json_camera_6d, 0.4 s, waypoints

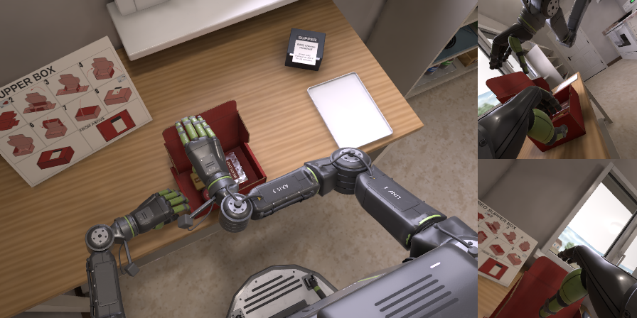R -117 -32 908, -32 -31 89, -32 -85 -42, 96, tips 15 -12 123, 21 106 124, 4 106 125, -12 107 122, -28 105 102. L -160 146 1035, 49 2 87, -68 64 36, 30, tips 15 -24 124, 21 -70 125, 4 -70 125, -12 -71 121, -28 -72 109. Base. Camera 1885, 1 -38 -92
{"right": {"position": [-0.117, -0.032, 0.908], "rotation": [-0.891, 0.422, -0.169, -0.324, -0.850, -0.415], "gripper": 0.096, "thumb": [0.015, -0.012, 0.123], "index": [0.021, 0.106, 0.124], "middle": [0.004, 0.106, 0.125], "ring": [-0.012, 0.107, 0.122], "little": [-0.028, 0.105, 0.102]}, "left": {"position": [-0.160, 0.146, 1.035], "rotation": [0.553, 0.766, -0.328, -0.677, 0.642, 0.358], "gripper": 0.030, "thumb": [0.015, -0.024, 0.124], "index": [0.021, -0.070, 0.125], "middle": [0.004, -0.070, 0.125], "ring": [-0.012, -0.071, 0.121], "little": [-0.028, -0.072, 0.109]}, "base": [0.000, 0.000, 0.000]}

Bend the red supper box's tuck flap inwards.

{"right": {"position": [-0.117, -0.032, 0.908], "rotation": [-0.891, 0.422, -0.170, -0.324, -0.850, -0.415], "gripper": 0.096, "thumb": [0.015, -0.012, 0.123], "index": [0.021, 0.106, 0.124], "middle": [0.004, 0.106, 0.125], "ring": [-0.012, 0.107, 0.122], "little": [-0.028, 0.105, 0.102]}, "left": {"position": [-0.160, 0.156, 1.060], "rotation": [0.538, 0.781, -0.317, -0.689, 0.624, 0.368], "gripper": 0.031, "thumb": [0.015, -0.024, 0.124], "index": [0.021, -0.070, 0.125], "middle": [0.004, -0.070, 0.125], "ring": [-0.012, -0.071, 0.121], "little": [-0.028, -0.073, 0.109]}, "base": [0.000, 0.000, 0.000]}
